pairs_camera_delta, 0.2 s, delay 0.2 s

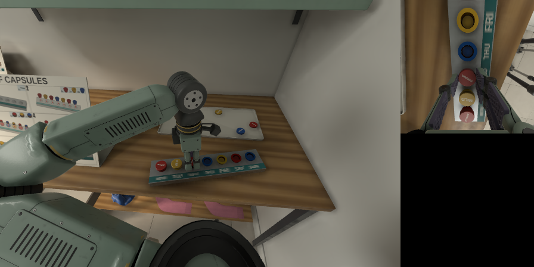R -28 86 478, 0 71 71, 14 70 -70, 35. Base. Head 6 45. Camera 1248, 0 -71 -70

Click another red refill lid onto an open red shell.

position x=+0 y=+9 z=+9 rotation rx=-0.4 ry=+0.1 rz=+0.1 grip=-35
